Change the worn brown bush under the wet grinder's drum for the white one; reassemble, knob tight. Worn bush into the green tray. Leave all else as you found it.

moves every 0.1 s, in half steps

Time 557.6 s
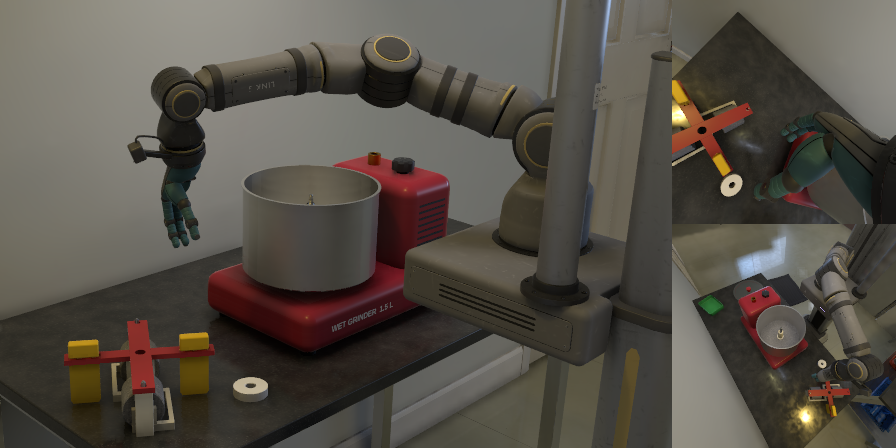C519 R453620590531588465465545582071t512497604i520581605m505582605e524561613

R554450548477536481500
R554450548477536481500
R554450548477534481500
R556450546477534481500
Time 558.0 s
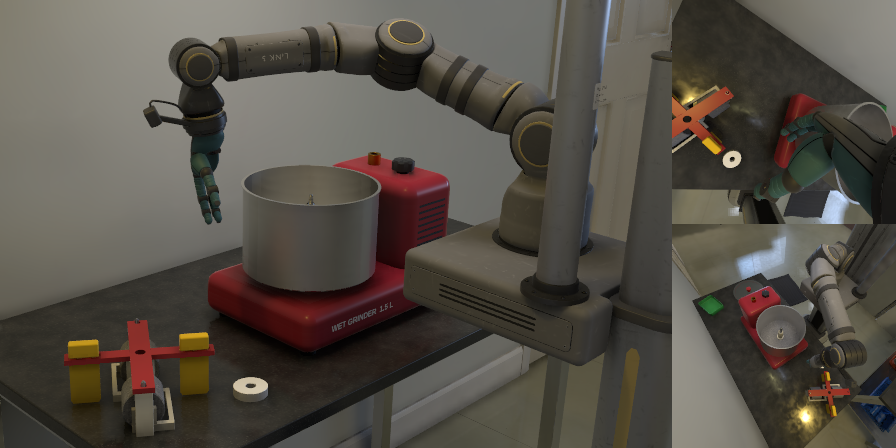C519 R462611597530579446488559580071t512497604i520581605m505582605e529556623

R556452546475534483500
R560454547477536484500
R567462547475536487500
R577470547474536489500
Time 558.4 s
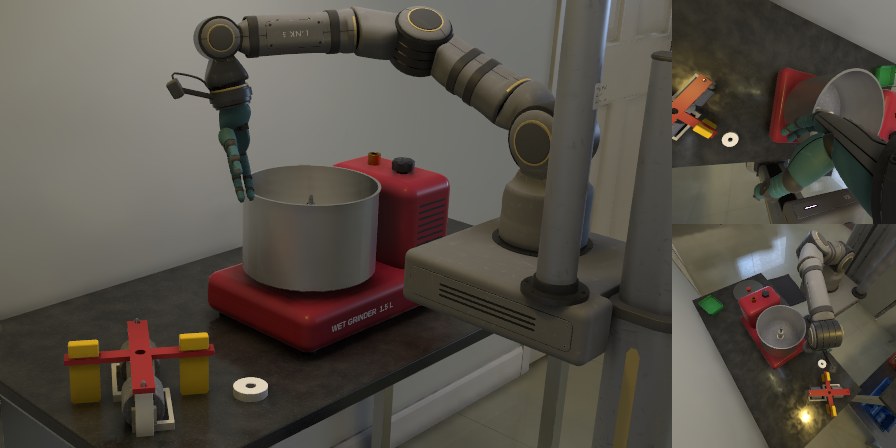C519 R472603604523568430510570571071t512497604i520581605m505582605e538553634

R584480547472534495500
R592488547471534497500
R596494545471534499500
R598496544471534499500
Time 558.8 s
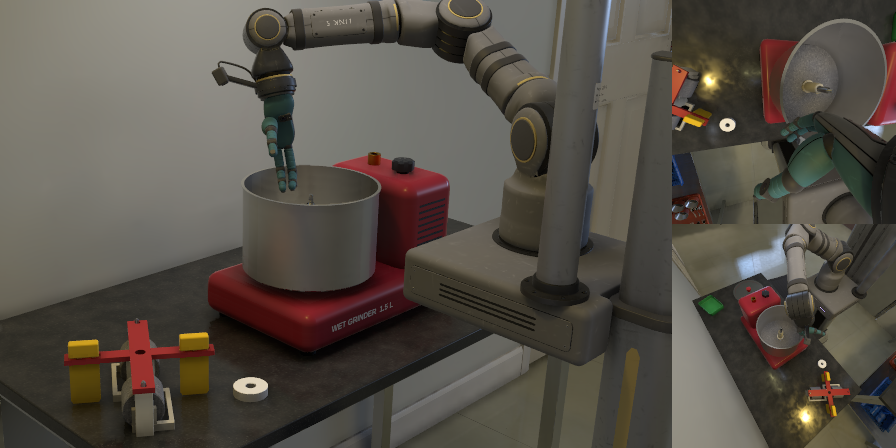C519 R486600611508554416525580554071t512497604i520581605m505582605e556549647

R597496543471534499500
R596496545470534498500e630524544
R596496545470536498500e631542540
R596498545471536499500e634558532
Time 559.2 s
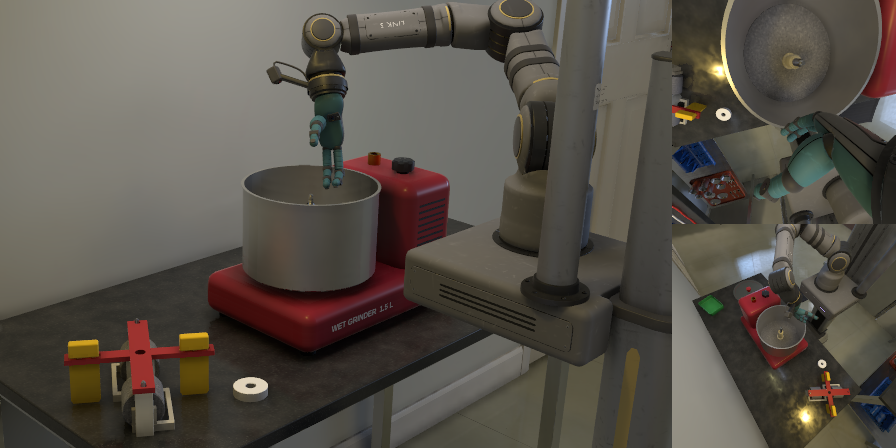C519 R502599619490539408535588533071t512497604i520581605m505582605e579552655

R595502542473534501500e636562519
R591508537474530502500e627556503
R573516529479524502500
R552524519486516502500
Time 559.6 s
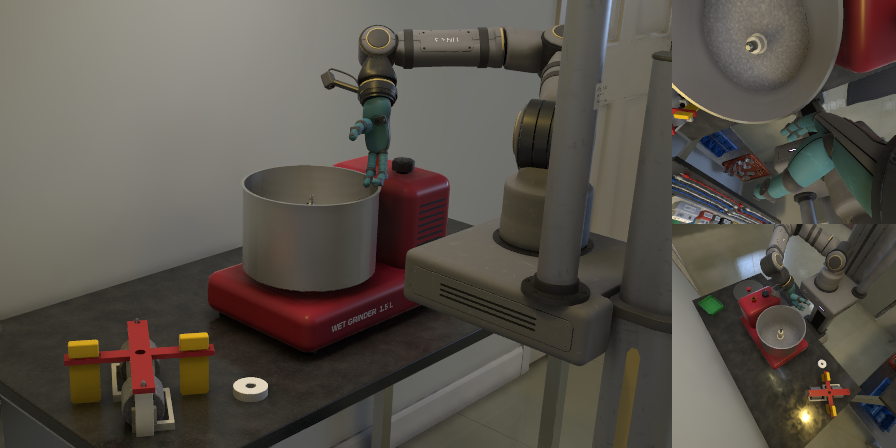C519 R516599625473526407538591514071t512497604i520581605m505582605e601561656

R528520509
hold
R502504501
R499502502500500500500
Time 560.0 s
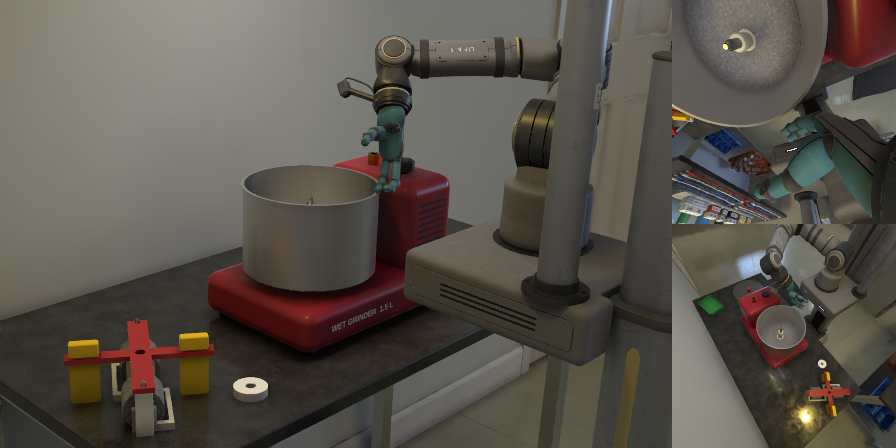C519 R521602626468521408538592508071t512497604i520581605m505582605e606563655

R499500502
hold
hold
Rt504502501i500503499
Rt526517501i500511496m500508500
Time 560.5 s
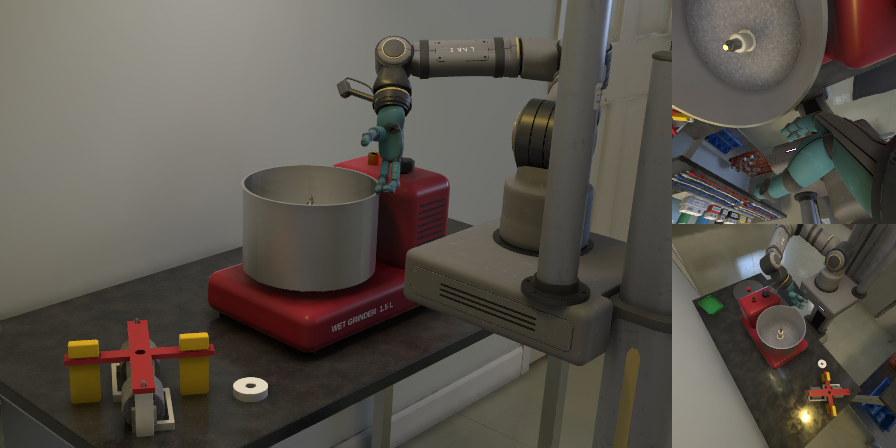C519 R521602626468521408538592508071t513497604i520582605m505582605e606564655

Rt545540491i501523490m500521497
Rt545561474i502531483m499539487
Rt520571461i502528481m498535485
Rt493558464m498526484
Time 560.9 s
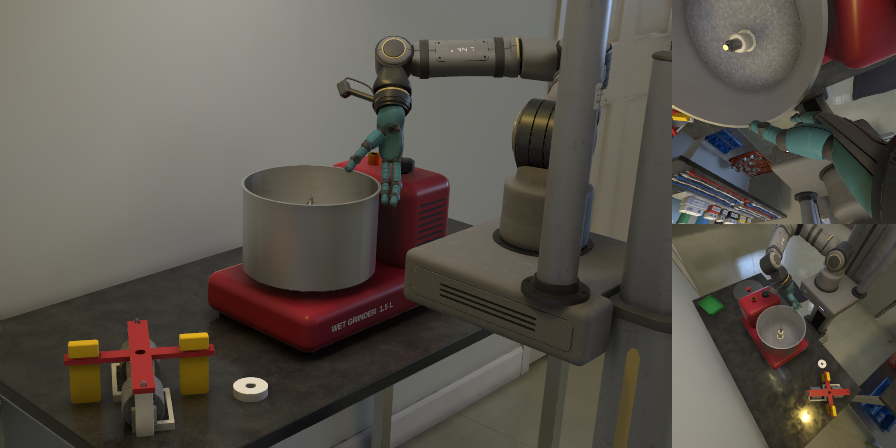C519 R521602626468521408538592508050t565552584i522613590m505617597e606564655

Rt482536477i500507492m499511490
Rt487514492i499502498m500504496
Rt495498503i494484513m500482512
Rt495483510i492455523m499441515
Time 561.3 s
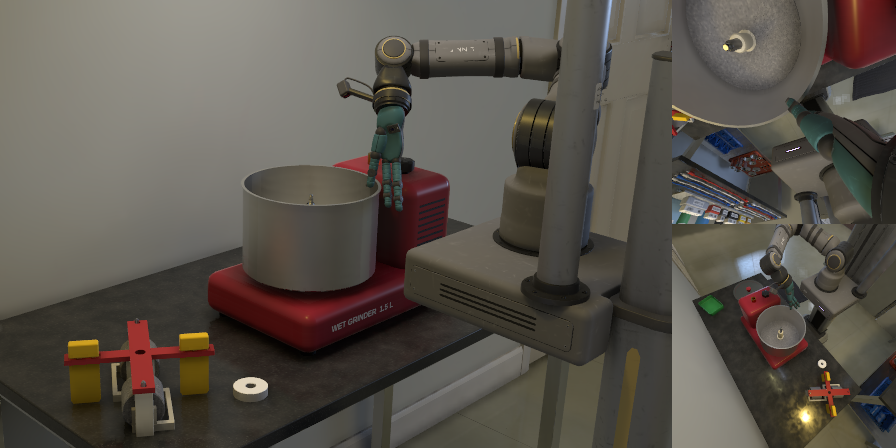C519 R521602626468521408538592508023t550586563i522618585m504626589e606564655

Rt487471511i494432520m501415488
Rt476462503i497438508m502429463
Rt475467496m503464462
hold
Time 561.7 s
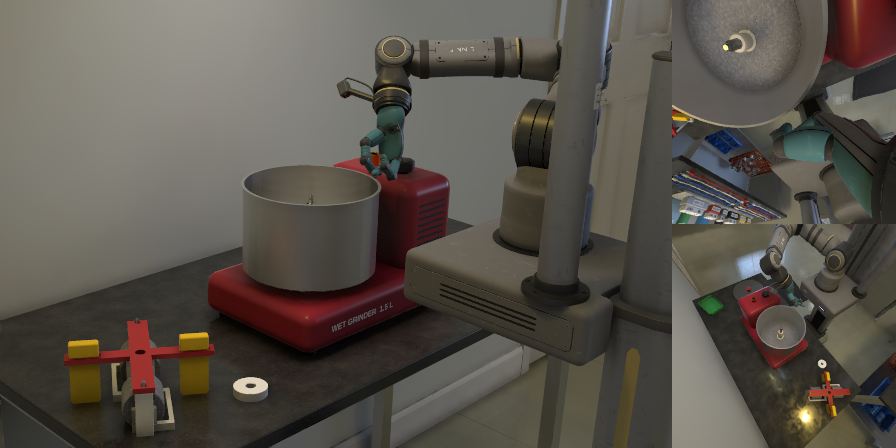C519 R521602626468521408538592508000t529551572i514547606m505538571e606564655

Rt489487497m500498494
Rt495494498i500497499m500500495
Rt506496499i503509501m499497505
Rt507498499m499504510
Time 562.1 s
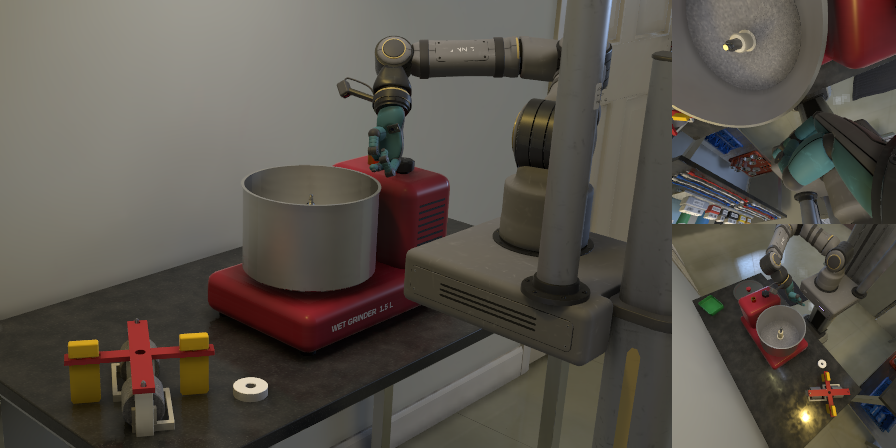C519 R521602626468521408538592508000t520538569i514542605m505536565e606564655

Ri502513503m499506511
Rt506500499i501518502m500508512
Ri501518502m500509511
Ri501515500m500510510
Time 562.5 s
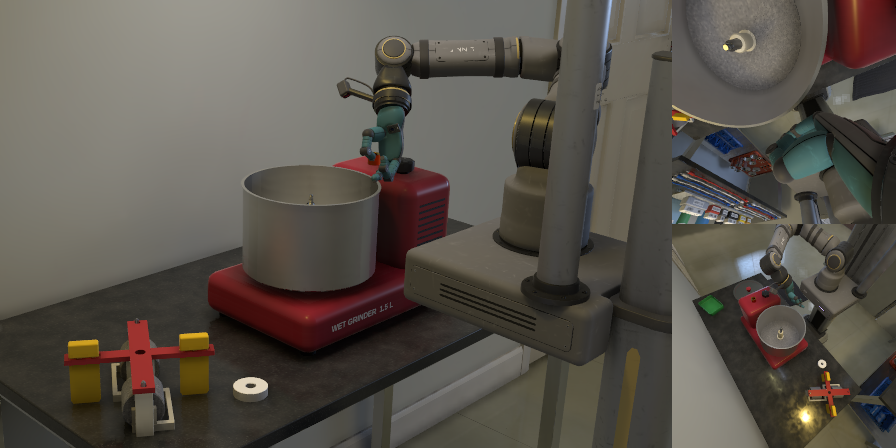C519 R521602626468521408538592508002t528537568i517561608m504543581e606564655

Ri500516499m500512510
Ri500514498m499513509
Ri500513498m500514508
Rm500515506
